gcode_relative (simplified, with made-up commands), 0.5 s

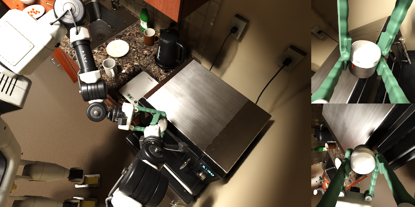R 645 204 1230, 13 67 -73, 14 -74 -65, 60. L 652 230 1201, 96 -8 -26, -24 -70 -68, 59. Camera 629 -47 1912, 1 46 -89, 100 0 1

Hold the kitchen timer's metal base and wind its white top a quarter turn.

T1 G91 G1 X-0.1 Y0.5 Z-0.1 A-3.2 B28.6 C-33.5 S50.6
T2 G91 G1 X0.0 Y0.0 Z0.0 A0.0 B0.0 C0.0 S48.9
